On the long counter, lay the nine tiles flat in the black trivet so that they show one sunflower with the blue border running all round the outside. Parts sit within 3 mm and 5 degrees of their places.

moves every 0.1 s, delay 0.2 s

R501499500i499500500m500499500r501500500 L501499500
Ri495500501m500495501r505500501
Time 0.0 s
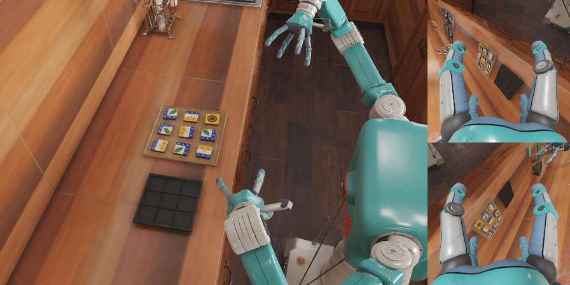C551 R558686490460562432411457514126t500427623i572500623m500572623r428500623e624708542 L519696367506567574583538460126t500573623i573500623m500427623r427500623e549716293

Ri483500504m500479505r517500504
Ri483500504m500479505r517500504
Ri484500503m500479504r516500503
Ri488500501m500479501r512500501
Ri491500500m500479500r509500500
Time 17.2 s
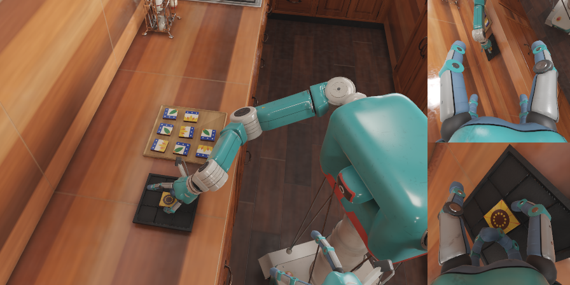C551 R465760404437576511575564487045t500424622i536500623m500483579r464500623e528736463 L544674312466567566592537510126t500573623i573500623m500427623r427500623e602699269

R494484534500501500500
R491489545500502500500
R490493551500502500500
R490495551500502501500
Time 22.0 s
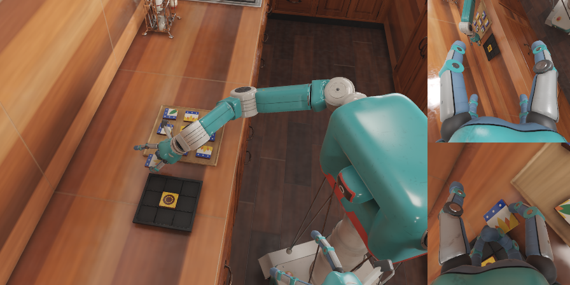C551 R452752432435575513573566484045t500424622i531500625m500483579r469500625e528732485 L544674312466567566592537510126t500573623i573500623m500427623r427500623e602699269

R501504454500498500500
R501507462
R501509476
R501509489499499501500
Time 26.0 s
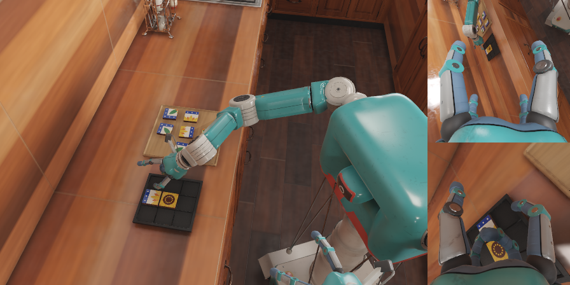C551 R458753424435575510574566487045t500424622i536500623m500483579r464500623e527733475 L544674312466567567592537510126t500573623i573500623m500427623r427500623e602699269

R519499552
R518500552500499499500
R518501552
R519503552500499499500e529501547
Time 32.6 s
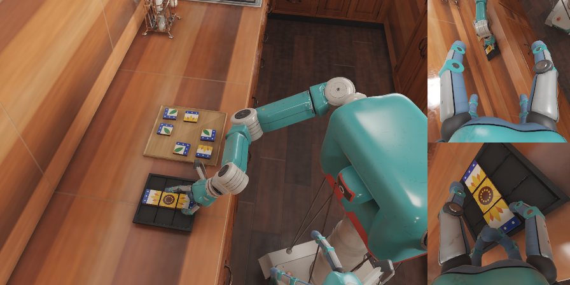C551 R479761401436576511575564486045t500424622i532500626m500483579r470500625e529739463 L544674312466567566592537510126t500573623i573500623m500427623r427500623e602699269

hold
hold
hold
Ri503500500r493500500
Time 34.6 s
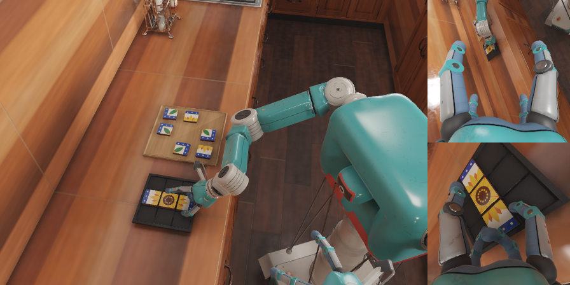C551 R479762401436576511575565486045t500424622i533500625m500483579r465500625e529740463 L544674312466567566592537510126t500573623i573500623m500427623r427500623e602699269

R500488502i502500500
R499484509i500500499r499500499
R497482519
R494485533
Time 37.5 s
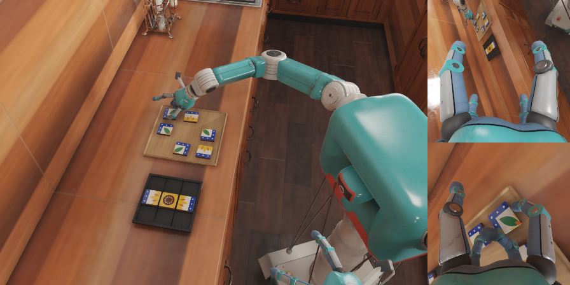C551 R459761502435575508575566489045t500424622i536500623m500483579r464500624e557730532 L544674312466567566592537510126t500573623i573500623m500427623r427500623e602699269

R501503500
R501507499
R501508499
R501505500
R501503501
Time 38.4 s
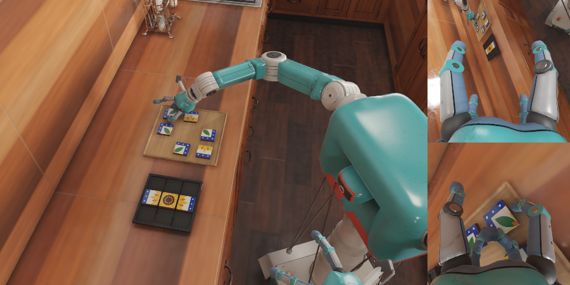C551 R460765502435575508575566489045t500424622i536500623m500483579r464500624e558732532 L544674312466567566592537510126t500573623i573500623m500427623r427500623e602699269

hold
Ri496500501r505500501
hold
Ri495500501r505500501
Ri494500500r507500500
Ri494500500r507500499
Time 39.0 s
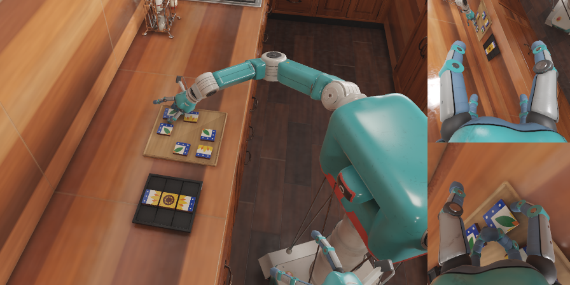C551 R460765502435575509575566489045t500424622i534500624m500483579r466500624e558732532 L544674312466567566592537510126t500573623i573500623m500427623r427500623e602699269

Ri493500500r508500499
Rr508500498
Ri493500499
hold
hold
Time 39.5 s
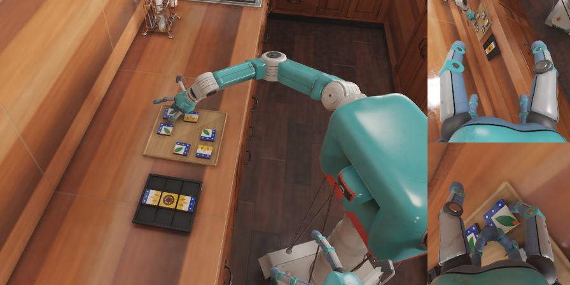C551 R460765502435575509574566489045t500424622i531500625m500483579r470500625e558732532 L544674312466567566592537510126t500573623i573500623m500427623r427500623e602699269

R500490497
R500482490
R498479475500501501500
R497481460
R496485452
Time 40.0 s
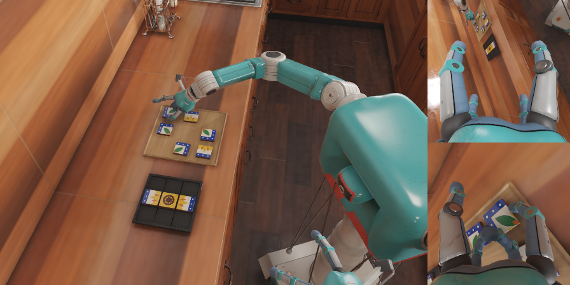C551 R460762501435575509575566489045t500424622i531500625m500483579r470500625e556731532 L544674312466567566592537510126t500573623i573500623m500427623r427500623e602699269

R496489450
R496491449e473507466
R496492449500501500500e474507463
R495494449e476505461
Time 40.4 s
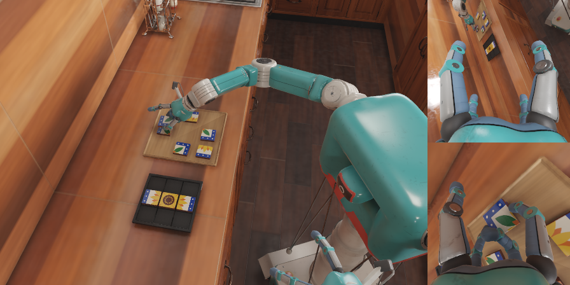C551 R458756483434575509574566489045t500424622i531500625m500483579r470500625e546732522 L544674312466567566592537510126t500573623i573500623m500427623r427500623e602699269

R495495449
R496495449
R497496449
R496496448500501500500
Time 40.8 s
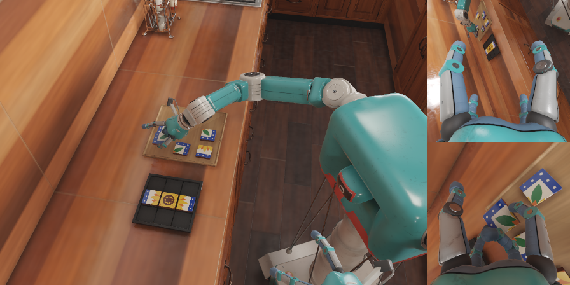C551 R455753457435575510574566488045t500424622i531500625m500483579r470500625e535734505 L544674312466567566592537510126t500573623i573500623m500427623r427500623e602699269

R496497448
R496498449
R496498449
R496498448
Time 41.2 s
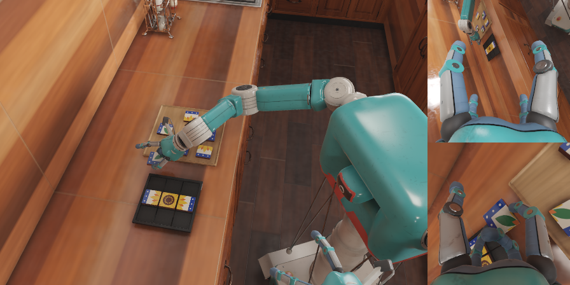C551 R453752434435575511574566488045t500424622i531500625m500483579r470500625e528733485 L544674312466567566592537510126t500573623i573500623m500427623r427500623e602699269

R496499448499501500500
R496500448
R496502450
R497504455
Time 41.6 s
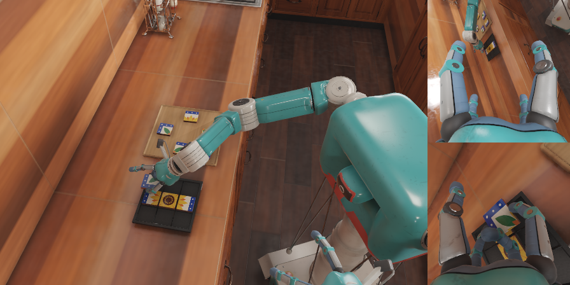C551 R451752412435575511574566487045t500424622i531500625m500483579r470500625e526729464 L544674312466567566592537510126t500573623i573500623m500427623r427500623e602699269

R497506462
R498507476
R500508490
R500505497500501501500
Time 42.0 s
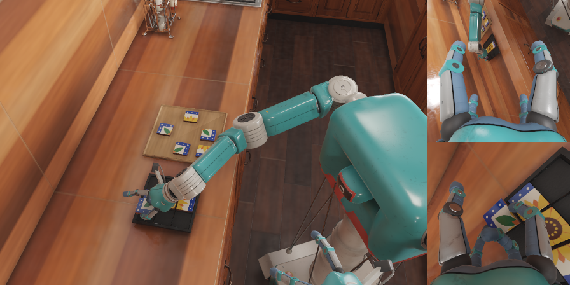C551 R449754391435575511574566487045t500424622i531500625m500483579r470500625e530722441 L544674312466567566592537510126t500573623i573500623m500427623r427500623e602699269

hold
R501498500500500500500
hold
hold
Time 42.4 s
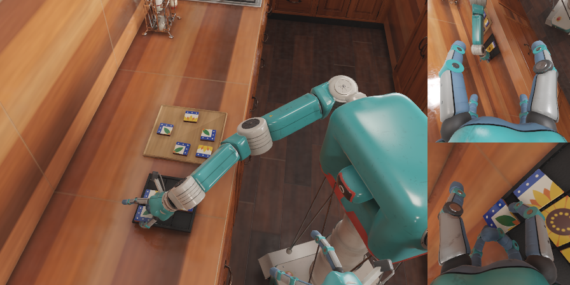C551 R449757388435575512573566486045t500424622i531500625m500483579r470500625e532721436 L544674312466567566592537510126t500573623i573500623m500427623r427500623e602699269

hold
R500500500500501500500
R500502501
R500502501
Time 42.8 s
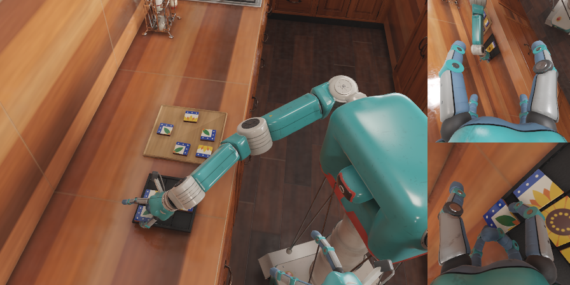C551 R449757388435575512574566486045t500424622i531500625m500483579r470500625e532721436 L544674312466567566592537510126t500573623i573500623m500427623r427500623e602699269

R501502501
R501503500
R501504500
R501503500
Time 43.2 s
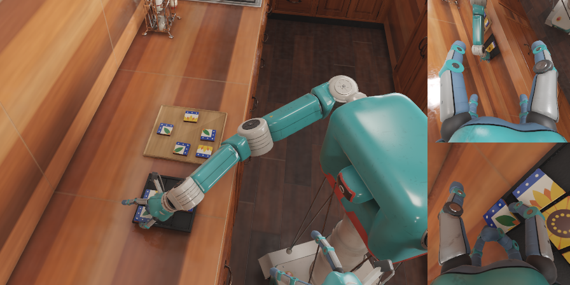C551 R448759389435575512574566486045t500424622i531500625m500483579r470500625e532722435 L544674312466567566592537510126t500573623i573500623m500427623r427500623e602699269

hold
R501499500
hold
hold
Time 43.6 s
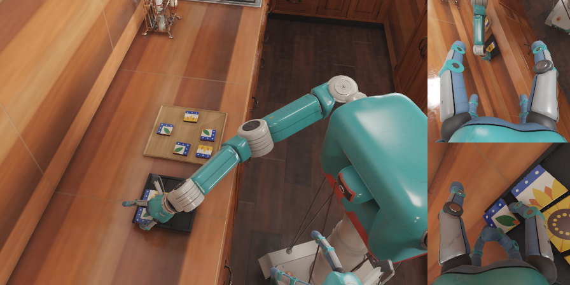C551 R448761389435575512574566486045t500424622i531500625m500483579r470500625e533722435 L544674312466567566592537510126t500573623i573500623m500427623r427500623e602699269

Ri505500500r494500500
Ri507500500r493500500
Ri507500500r493500500
Ri504500500r495500500
Ri500500499r499500499
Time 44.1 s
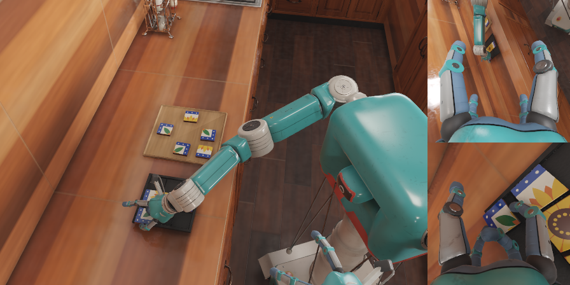C551 R448761389435575512574566486045t500424622i533500625m500483579r468500625e533722435 L544674312466567566592537510126t500573623i573500623m500427623r427500623e602699269

hold
Rr501500499
Ri500500498r500500499
Ri500500499
Ri500500499
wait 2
R500497500503500499500
R499495502506500499500
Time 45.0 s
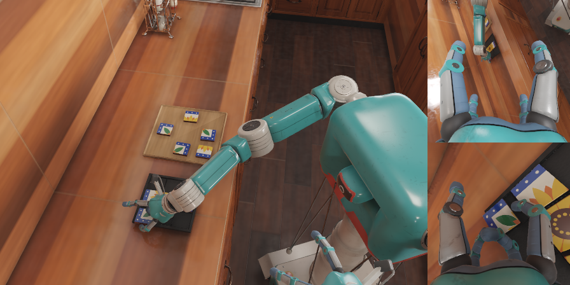C551 R448761389435575512574566486045t500424622i536500623m500483579r464500623e533722435 L544674312466567566592537510126t500573623i573500623m500427623r427500623e602699269

R501495506505500500500
R503498511
R502499513
R502498510
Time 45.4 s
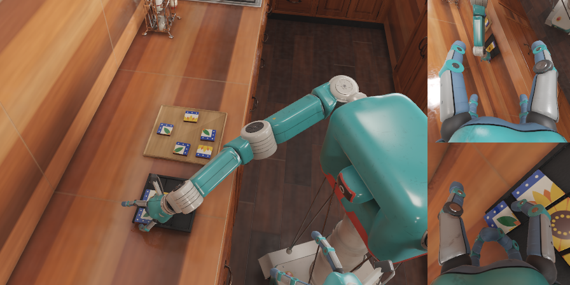C551 R448760389436575517574566490045t500424622i536500623m500483579r464500623e534720432 L544674312466566567592537510126t500573623i573500623m500427623r427500623e602699269

R503498506
hold
hold
hold
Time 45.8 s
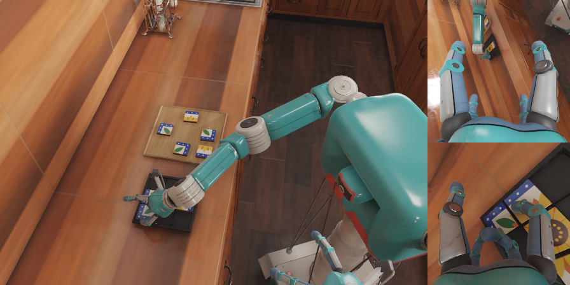C551 R449760393436575517574566490045t500424622i536500623m500483579r463500623e531724439 L544674312466567567592537510126t500573623i573500623m500427623r427500623e602699269

R501498500
hold
R501498501
R501494500
R502489501
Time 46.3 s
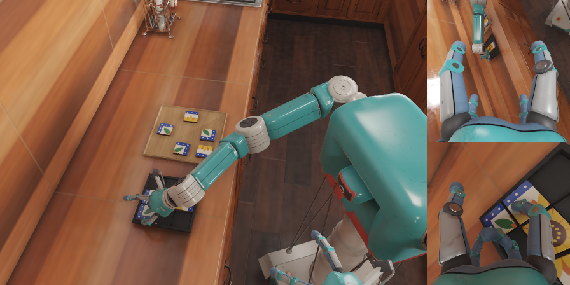C551 R449760394436575517574566490045t500424622i536500623m500483579r463500623e531724440 L544674312466567566592537510126t500573623i573500623m500427623r427500623e602699269

R506484508
R513482517
R520485529499501500500
R527490537
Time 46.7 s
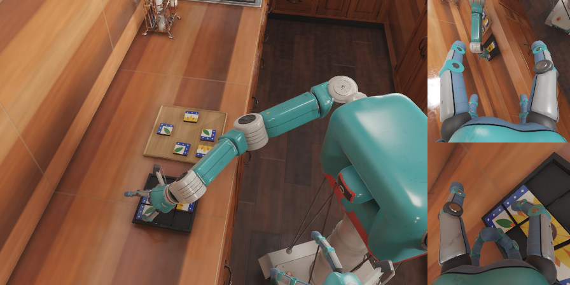C551 R450756395436575517574566490045t500424622i536500623m500483579r463500623e530724443 L544674312466567567592537510126t500573623i573500623m500427623r427500623e602699269

R531494542
R532496544499501499500
R533498545498501499500
R533500545
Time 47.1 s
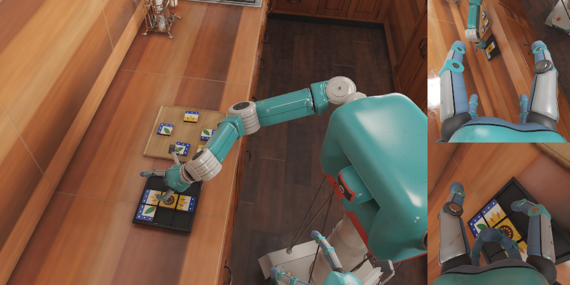C551 R462752412436575516574566488045t500424622i536500623m500483579r463500623e526731464 L544674312466567567592537510126t500573623i573500623m500427623r427500623e602699269

R532501545e512517546
R533502545499501500500e514512548
R532504545498501500500e515497554
R532505544e517484558
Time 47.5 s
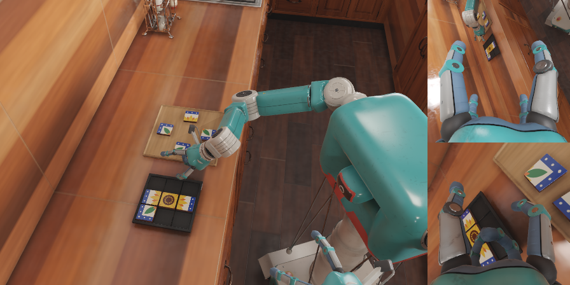C551 R474752429436575515574566487045t500424622i536500623m500483579r463500623e530738486 L544674312466567567592537510126t500573623i573500623m500427623r427500623e602699269

R530508540499500499500e519480552
R526512534e521489542
R517513523499501499500
R508512511
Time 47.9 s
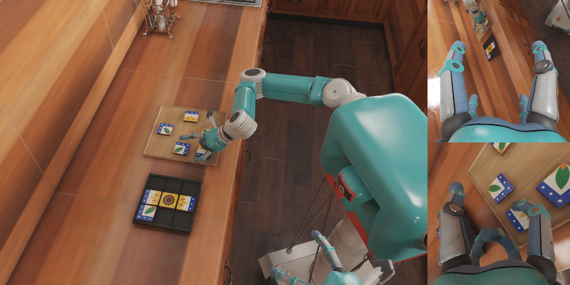C551 R489755450436576514574565485045t500424622i536500623m500483579r463500623e537733509 L544674312466567567592537509126t500573623i573500623m500427623r427500623e602699269

R503508504
hold
hold
hold
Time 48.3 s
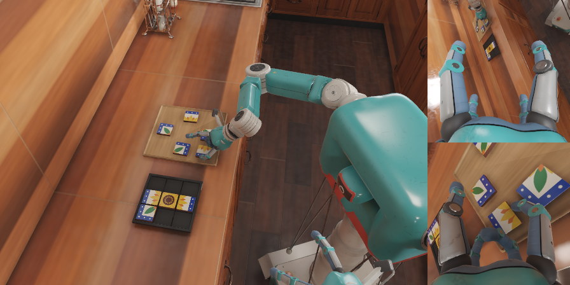C551 R493760455437576513574565483045t500424622i536500623m500483579r463500623e543734517 L544674312466567567592537510126t500573623i573500623m500427623r427500623e602699269

hold
R501503500500499500500
R501507500
R501507500
R501505500
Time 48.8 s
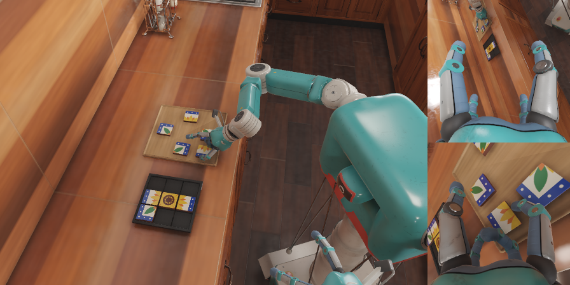C551 R493761455437576513574565484045t500424622i536500623m500483579r463500623e543734517 L544674312466567566592537510126t500573623i573500623m500427623r427500623e602699269

R501503500
R501501501
hold
hold
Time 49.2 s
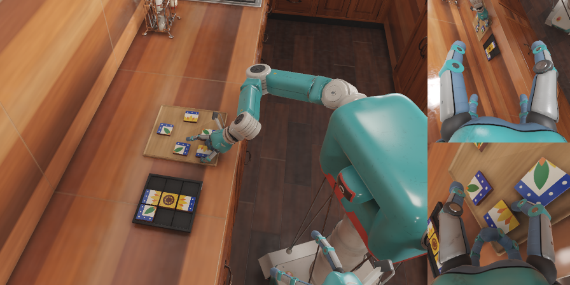C551 R493764455437576513575565484045t500424622i536500623m500483579r463500623e543735517 L544674312466567566592537510126t500573623i573500623m500427623r427500623e602699269

hold
Ri496500501r504500501
hold
Ri495500501r505500501
Ri494500500r506500500
Ri494500500r506500500
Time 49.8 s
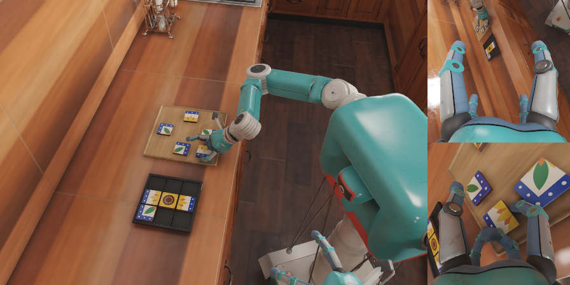C551 R493764455437576513575565484045t500424622i534500624m500483579r465500624e544735517 L544674312466567566592537510126t500573623i573500623m500427623r427500623e602699269

Ri493500500r506500500
Rr506500500
Ri492500499r507500499
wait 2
R500491497
R497482493
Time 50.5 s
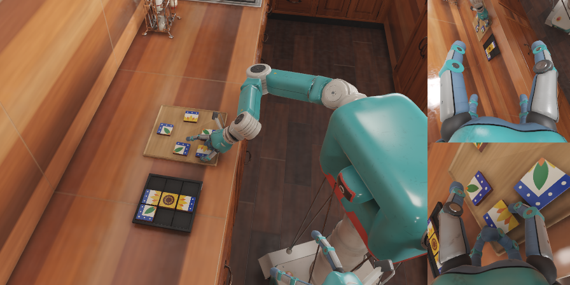C551 R493764455437576513574565484045t500424622i530500625m500483579r469500625e544735517 L544674312466567566592537510126t500573623i573500623m500427623r427500623e602699269

R491478480
R486479467
R483483459e474487460
R481487456500499500500e476485458
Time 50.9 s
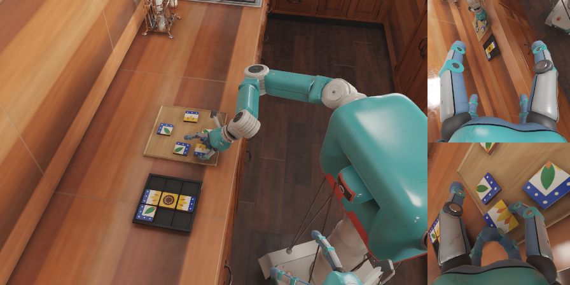C551 R491759452436576513574565484045t500424622i530500625m500483579r469500625e540734513 L544674312466567566592537510126t500573623i573500623m500427623r427500623e602699269

R480490455
R481493454
R481494454
R480495455500499500500
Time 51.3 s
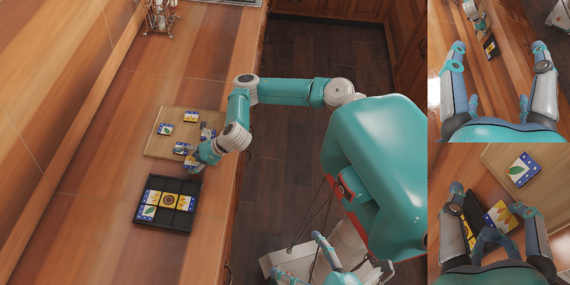C551 R482753432437576513575564485045t500424622i530500625m500483579r469500625e529729494 L544674312466567566592537510126t500573623i573500623m500427623r427500623e602699269

R480497455
R481498454500499501500
R481499454
R481501456499499501500
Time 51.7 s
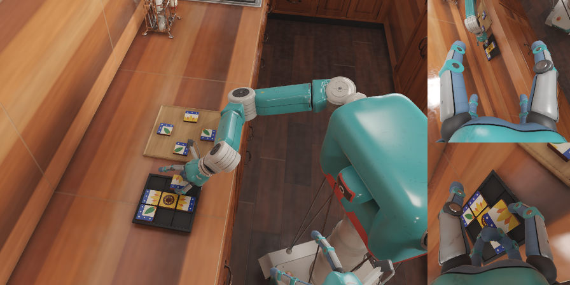C551 R474752414437577513575564485045t500424622i530500625m500483579r469500625e525726473 L544674312466567566592537510126t500573623i573500623m500427623r427500623e602699269

R483504461
R486507468
R492509480
R497509492500499500500
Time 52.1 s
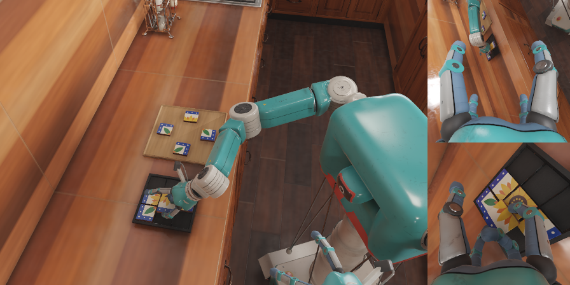C551 R465753392436576512575565486045t500424622i530500625m500483579r469500625e526723452 L544674312466567566592537510126t500573623i573500623m500427623r427500623e602699269

R499505498
R500501500
hold
hold
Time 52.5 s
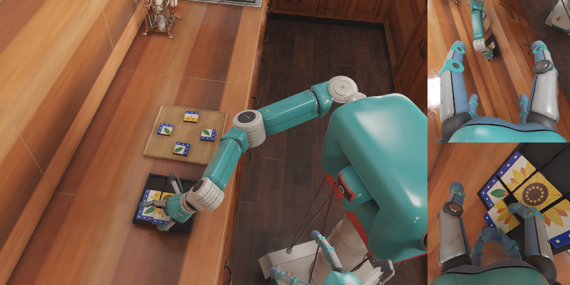C551 R462757386436576512575565487045t500424622i530500625m500483579r469500625e528723445 L544674312466567566592537510126t500573623i573500623m500427623r427500623e602699269

hold
hold
R501501500
R500504500500501500500
R500505500
